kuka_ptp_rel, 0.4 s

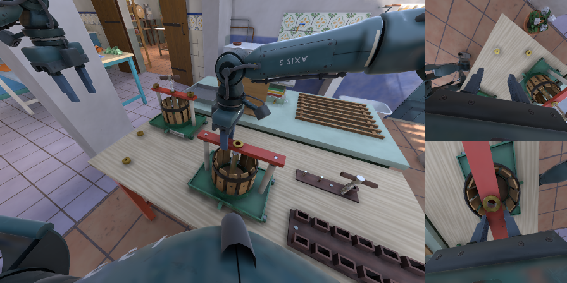R joints 118 10 -111 91 -61 76 2, 432 5 214, -2 -1 -100, -94 34 1, 33. L joints 125 61 -107 76 -78 109 -76, 468 443 327, -2 1 -100, 100 0 -2, 53. Torso joints 336. Base. Head 7 43. Camera 112 10 509, 73 9 -68, 12 -99 0

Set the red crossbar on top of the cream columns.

R: PTP_REL {A1 -0.96, A2 -0.14, A3 -0.63, A4 0.24, A5 -0.91, A6 -1.03, A7 0.27}
R: GRIP(0.5)
